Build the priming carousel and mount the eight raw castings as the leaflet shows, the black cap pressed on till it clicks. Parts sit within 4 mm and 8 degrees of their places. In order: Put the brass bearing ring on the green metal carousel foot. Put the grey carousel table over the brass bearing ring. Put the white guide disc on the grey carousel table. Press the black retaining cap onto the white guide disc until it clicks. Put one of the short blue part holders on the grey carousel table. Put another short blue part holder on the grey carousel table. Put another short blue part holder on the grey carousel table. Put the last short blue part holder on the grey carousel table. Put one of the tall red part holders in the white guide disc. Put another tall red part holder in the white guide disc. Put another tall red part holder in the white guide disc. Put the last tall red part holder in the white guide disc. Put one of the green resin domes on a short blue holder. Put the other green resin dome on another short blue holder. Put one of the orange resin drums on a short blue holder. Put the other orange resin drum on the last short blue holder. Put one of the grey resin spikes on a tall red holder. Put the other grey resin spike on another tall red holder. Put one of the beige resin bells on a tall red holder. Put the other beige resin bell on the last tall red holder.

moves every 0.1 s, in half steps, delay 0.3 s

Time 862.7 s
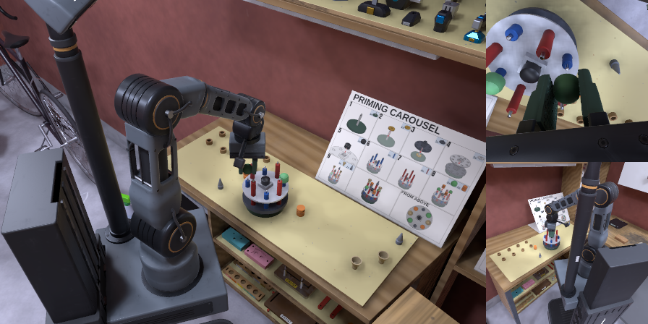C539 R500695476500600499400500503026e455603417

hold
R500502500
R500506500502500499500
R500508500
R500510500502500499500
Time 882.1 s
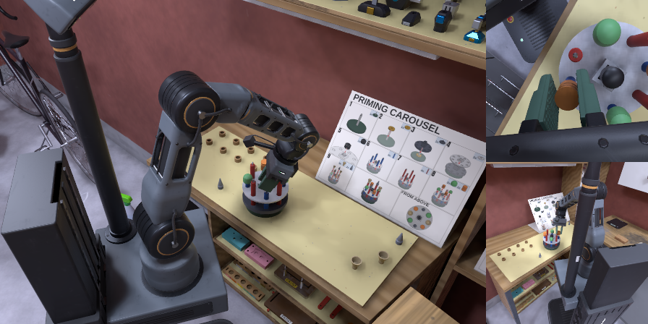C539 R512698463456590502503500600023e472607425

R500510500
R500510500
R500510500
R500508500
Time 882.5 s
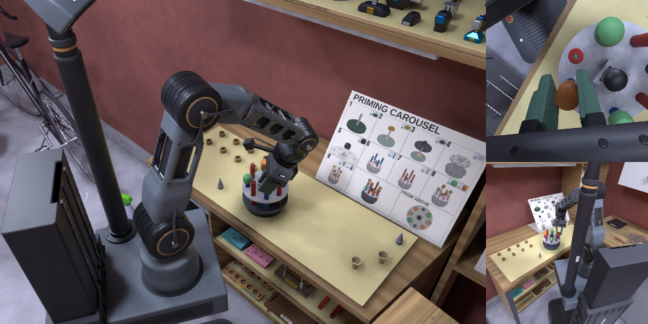C539 R512700463456590501503500600023e473608426

hold
hold
R500502500502500499510
hold
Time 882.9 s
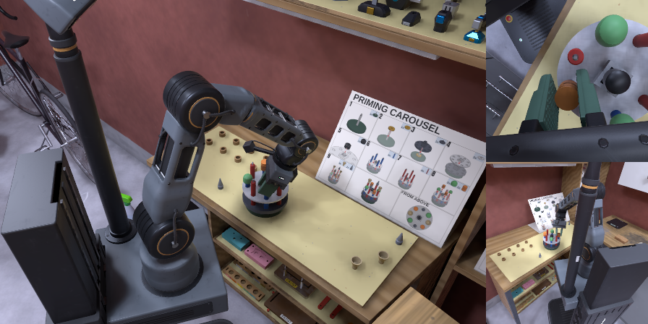C539 R512702463456590502503500600023e474608426

hold
hold
hold
hold
hold
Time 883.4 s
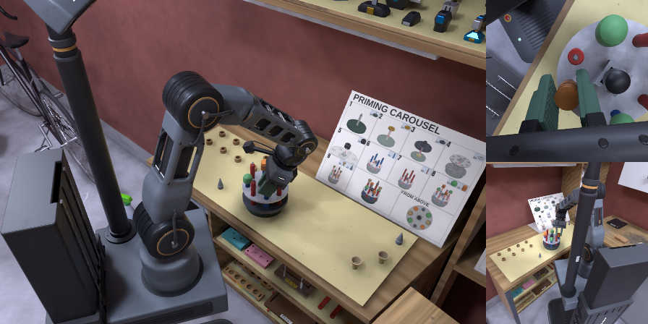C539 R512702463457590502503499600023e474608426

hold
R500482500
R498464501
R494444505500500497500
R484436515500500493503
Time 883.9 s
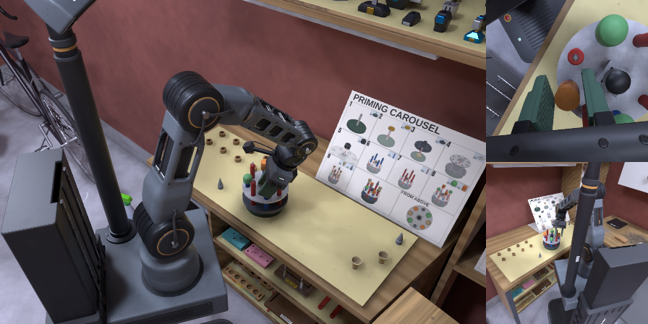C539 R512702463457590502503499600033e474608426

R461452538498500484500
R439480559497500477500
R427508569499500473500
R425526570498500471500
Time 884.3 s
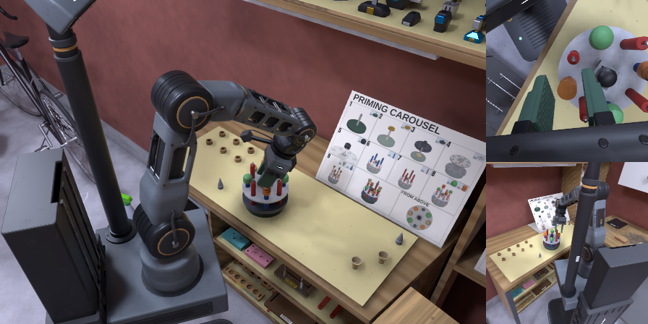C539 R510692464459591502503499600033e468606423

R427536569498500471500
R428540570498500471500
R435554563499500473500
R443568554500500477500
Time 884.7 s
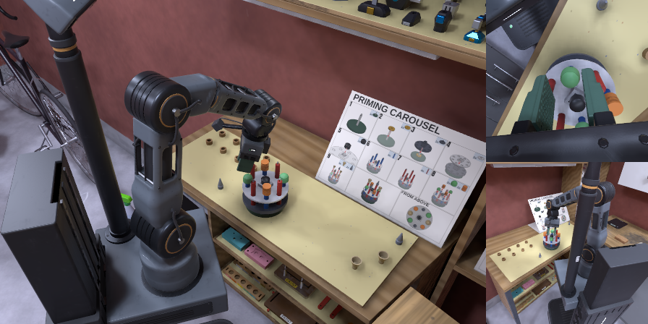C539 R496691478477597501503500600033e458604420

R462572536502500486500
R480570520501500492500
R493556508
R497538502
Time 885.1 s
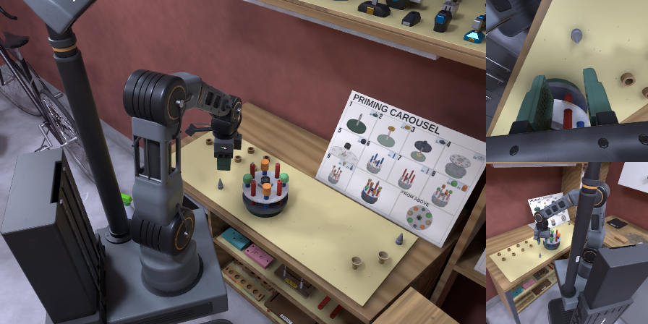C539 R482702491496600500503500600036e457605426

R499518498
hold
R500500500
hold
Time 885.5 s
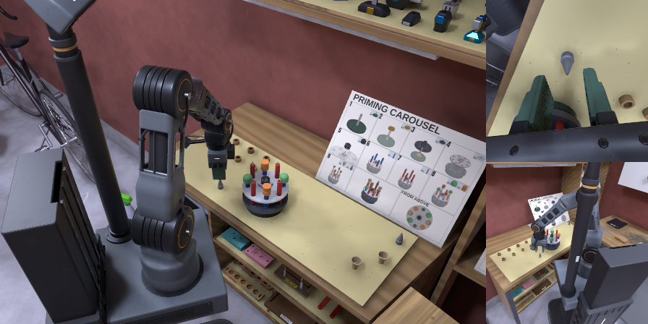C539 R479714494500600500503500600036e459607435

R500502500
R501510502
R500522503
R500534503
R498542501
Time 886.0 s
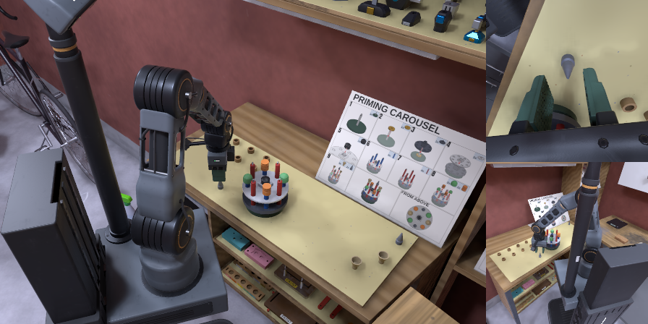C539 R479715494500600500503500600036e459607435

R500540500
R500534500
R500524500
R500516500
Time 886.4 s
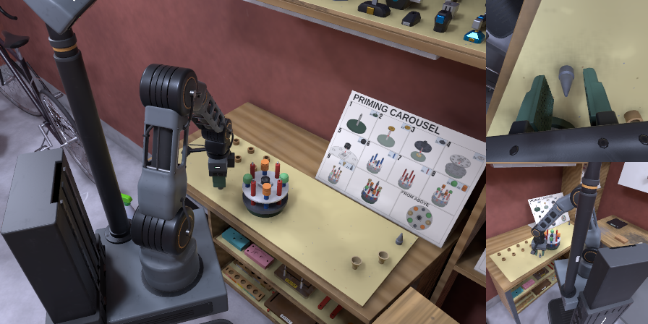C539 R478723494500600500503500600036e461609440

hold
hold
R502500499500500500471
hold
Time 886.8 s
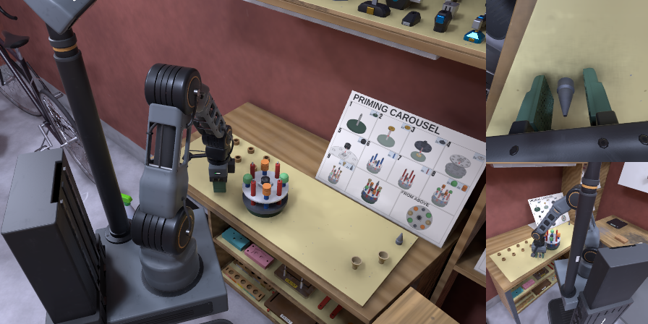C539 R478727495500600500503500600036e462611444

hold
hold
hold
hold
hold
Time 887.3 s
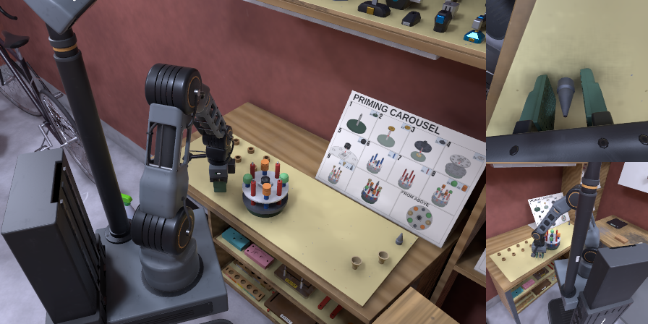C539 R479727494500600500503500600026e462611444

hold
R500488500
R500474500
R500454500
R500440500
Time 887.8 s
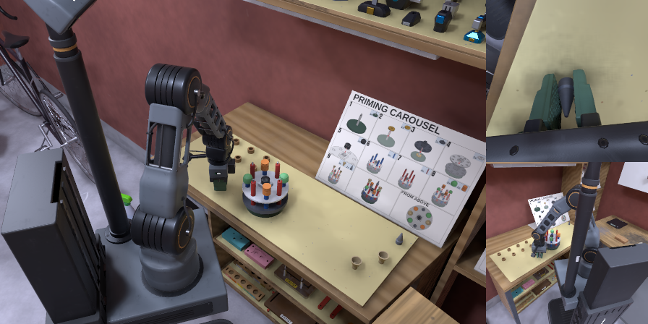C539 R479727494500600500503500600017e462611444

R501420502
R503408500
R515406496
R531412494
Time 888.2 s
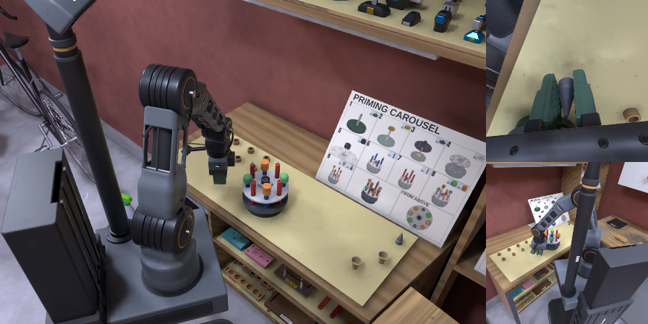C539 R479719494500600501503499600017e460608438

R554428489
R576446485
R589464482
R595478480
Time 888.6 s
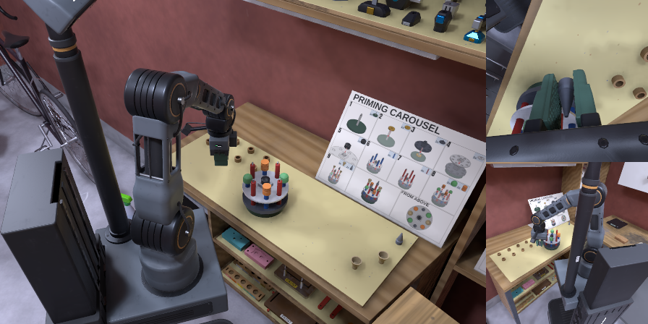C539 R482699494500600501503499600017e457605426

R597484479
R595486480
R587492482
R576500485
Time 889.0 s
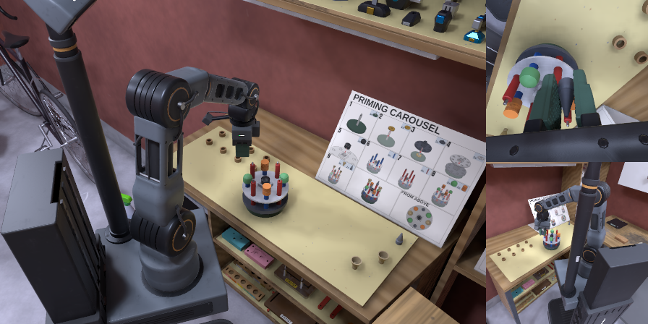C539 R499690490500600500503500600017e459605425

R554510489
R535516493500500500500
R516512498
R506506498
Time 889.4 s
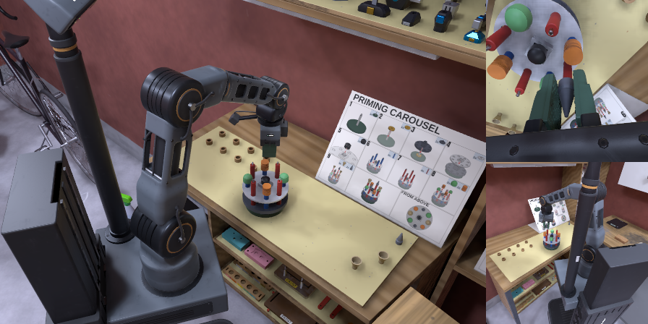C539 R518688487500600500503500600017e465606428

hold
hold
hold
R500504500
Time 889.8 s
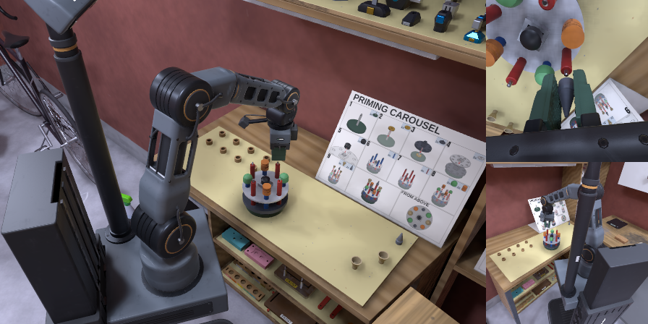C539 R522690486500600500503500600017e468607430

R500508500
R501510502502500499500
R503510500
R502510499
R500512500
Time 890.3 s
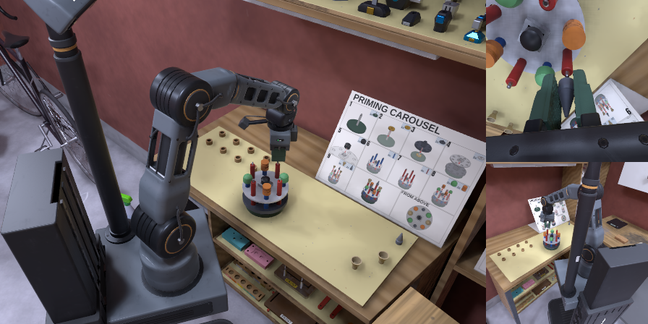C539 R522691486500600500503500600017e468607430

R500512500
R500512500
R500510500
R500510500
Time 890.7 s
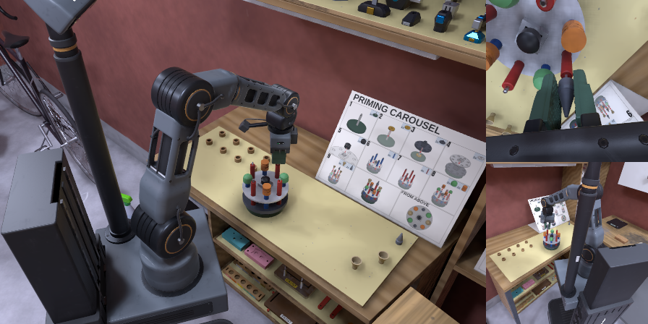C539 R523694486500600501503499600017e469607430

R500508500
hold
R500502500
hold
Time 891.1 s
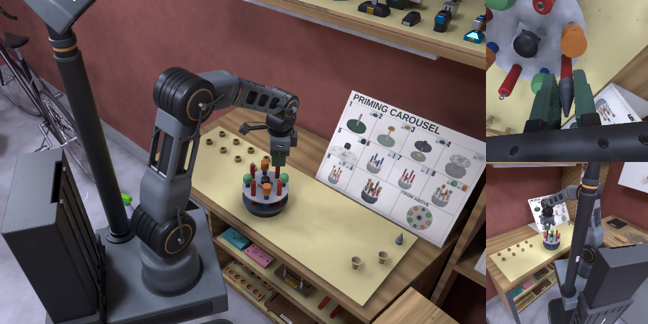C539 R523696486500600501503499600017e470608431

hold
hold
R500502500500500500510
hold
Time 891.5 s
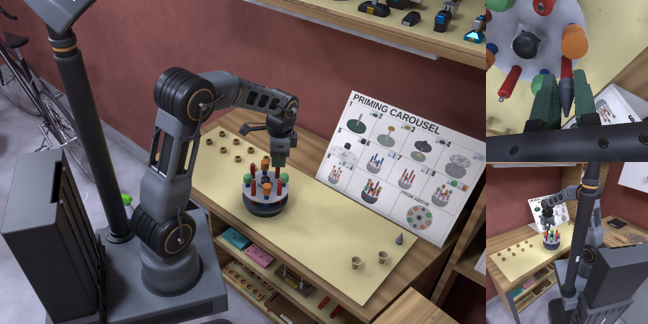C539 R523696486501600501503499600017e470608431

hold
hold
hold
hold
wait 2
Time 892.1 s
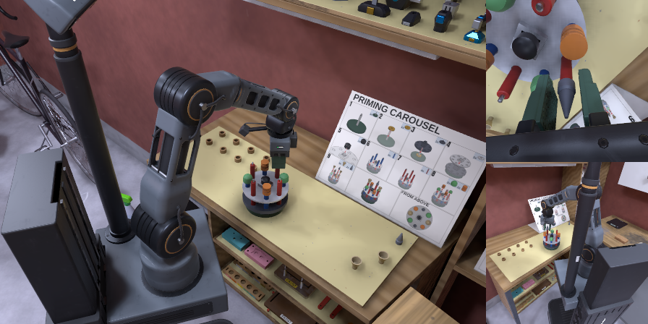C539 R523697486500600501503499600027e470608431

R500484500
R500464500
R502442499
R506432495500500500509
R533436480
R561454464
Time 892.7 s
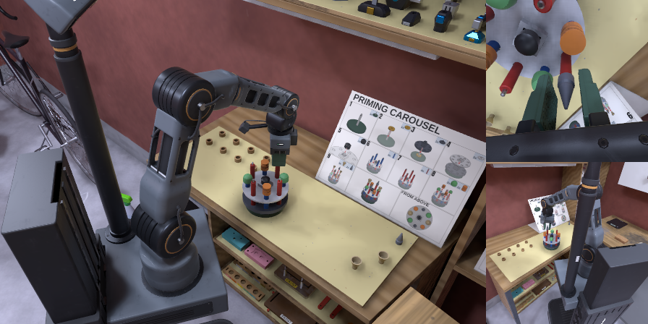C539 R523693486501600501503499600027e469607430

R579490452
R584522449
R586538447
R587542449
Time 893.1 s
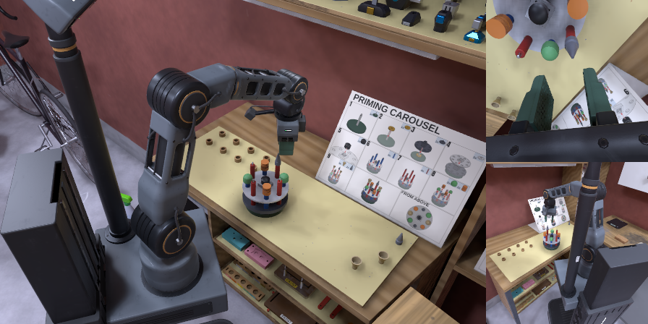C539 R529680482501600501503499600036e468606427

R586544447
R586546447
R586546447
R587544449
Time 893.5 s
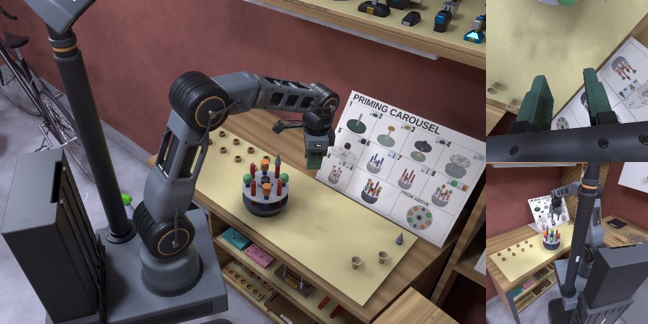C539 R547687471500600501503499600036e478610429

R587544449
R586546447
R586546447500500500500
R586546447
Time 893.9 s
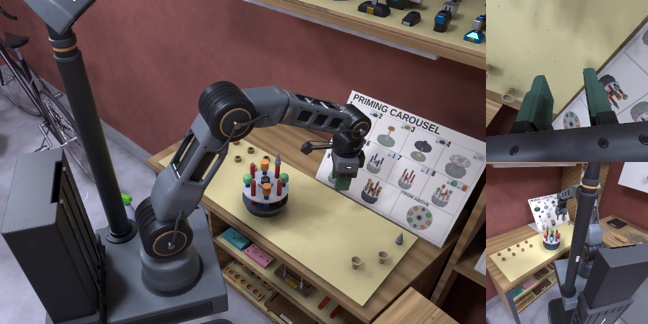C539 R566696460500600501503499600036e492617429

R587546449
R585544450
R574538456
R559532462
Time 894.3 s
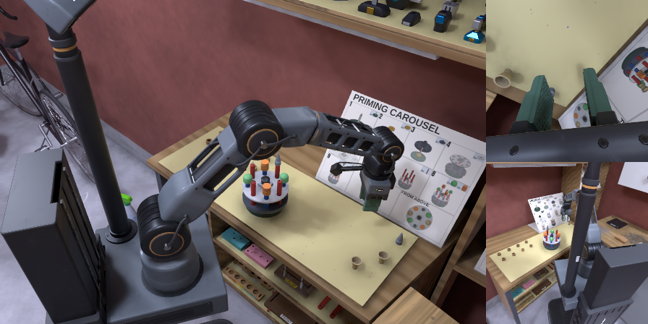C539 R584705449499600501503499600036e506628427

R543522474
R528516484
R515508493
hold
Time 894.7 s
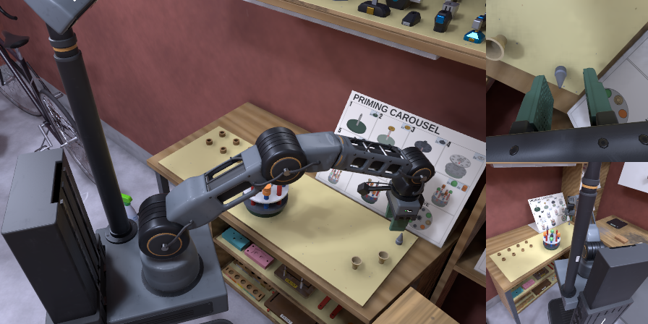C539 R599713440499600501503499600036e518643425

R500500500
hold
hold
R502510499
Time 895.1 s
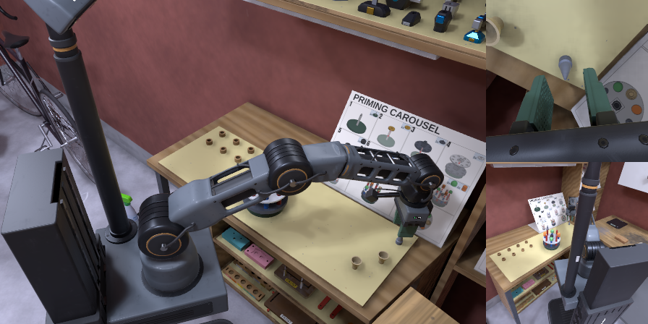C539 R603715437500600500503500600036e521648424

R500524497
R500536497
R499540498
R500538500
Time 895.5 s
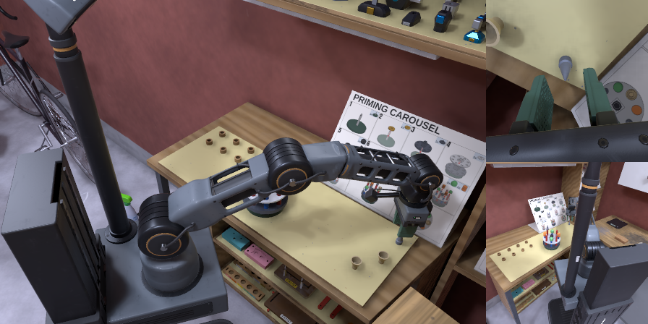C539 R603716437500600500503500600036e521648424

R500534500
R500524500
R500516500
R500508500
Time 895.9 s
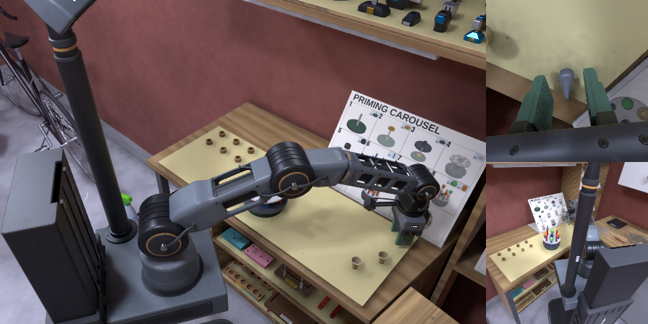C539 R603723437500600500503500600036e523651424

hold
hold
R500498500500500500471
hold
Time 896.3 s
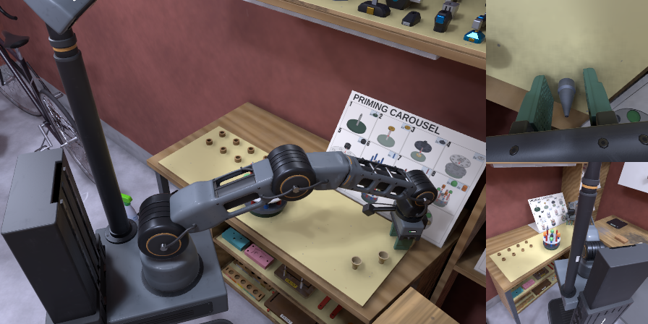C539 R603727437500600500503500600036e523652424

hold
hold
hold
hold
hold
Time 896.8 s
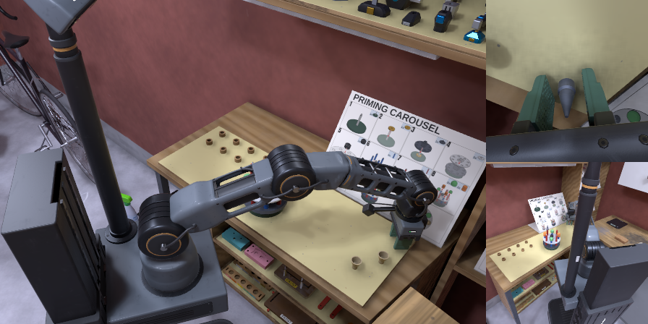C539 R603727437500600500503500600029e523652424

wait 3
R498488501
R494472502
R482454506
R464446509
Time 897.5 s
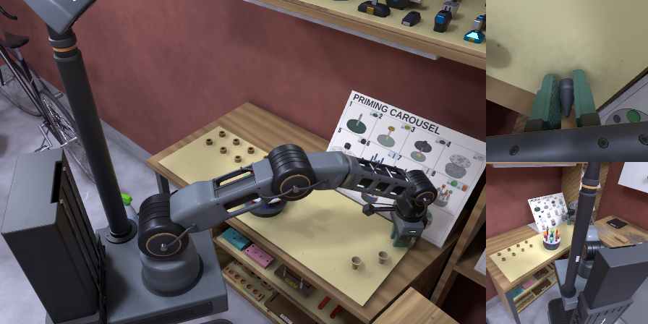C539 R603727437500600500503500600017e523652424

R441442518
R419444526
R405450530
R400460531
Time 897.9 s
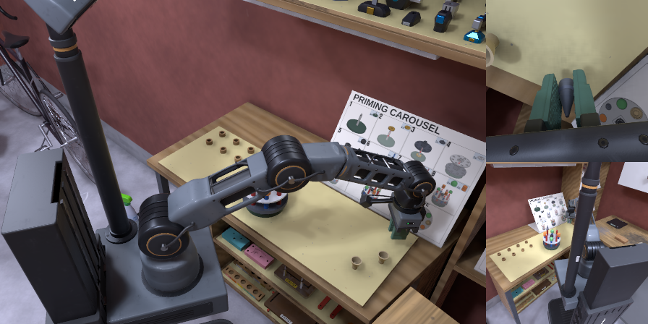C539 R599719438500600500503500600017e519644424

R397466530
R397466530
R397466530
R399466532
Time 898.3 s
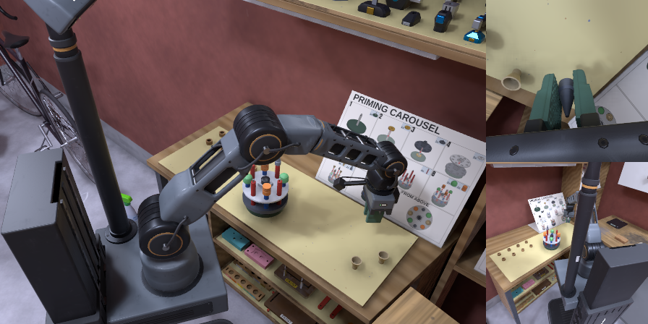C539 R581709444501600500503500600017e505625425

R397466533
R397466533
R399466532498500501500
R399466532
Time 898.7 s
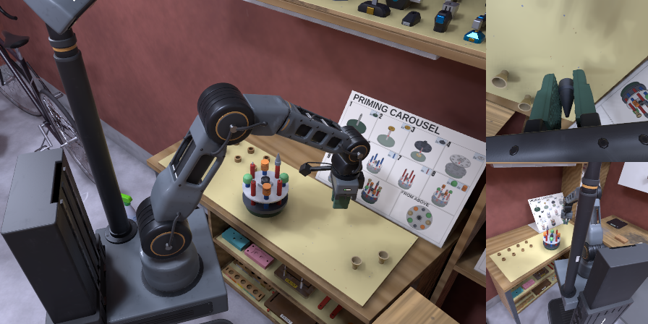C539 R559702450501600500503499600017e487613425

R399466532
R399466532
R399466532
R401470532
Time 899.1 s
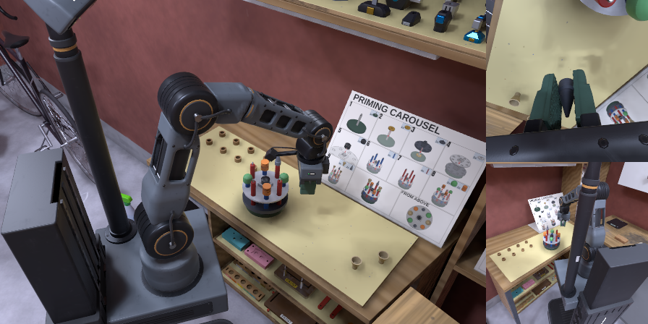C539 R537694457501600500503500600017e470606422

R411482528
R424498523
R449514516
R474524509
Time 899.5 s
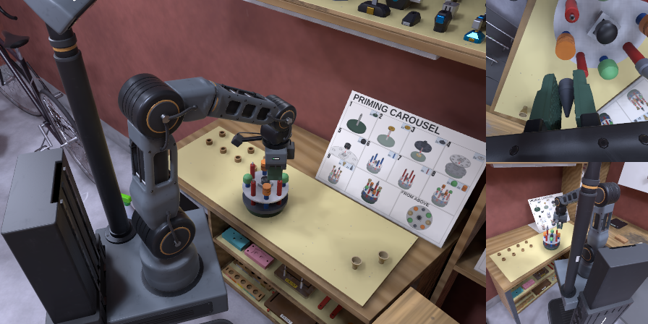C539 R516687463501600500503500600017e455603415

R491520504
R497510502
hold
hold
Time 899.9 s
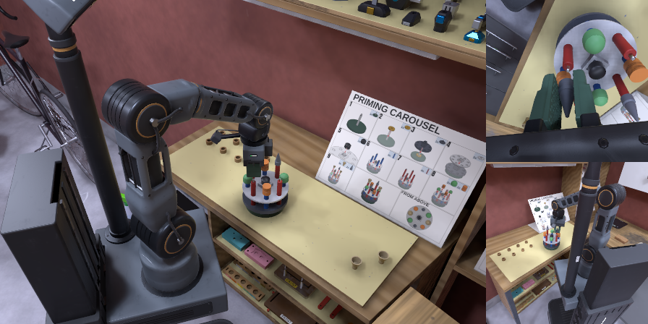C539 R504690467500600500503500600017e451603412

hold
R502502499
R503506500502500499500
R503510500
R500512500
